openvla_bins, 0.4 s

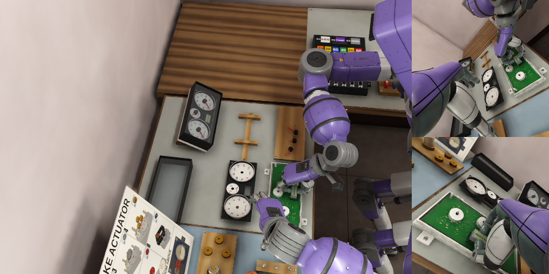R 264 166 1370, 6 60 80, -99 -9 14, 6, tips 18 32 106, 18 61 108, 6 44 63, -10 43 56. L 146 222 1167, -21 47 86, -1 88 -48, 96, tips 15 12 123, 21 -106 124, 4 -106 125, -13 -107 122. Camera 1996, -6 -60 -80

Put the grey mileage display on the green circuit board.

129 131 132 126 128 124 0 128 128 128 128 128 128 128 128 128 128 128 128 128 128 128 128 128 128 255 128 128 128 128 128 128 128 128 128 128 128 128
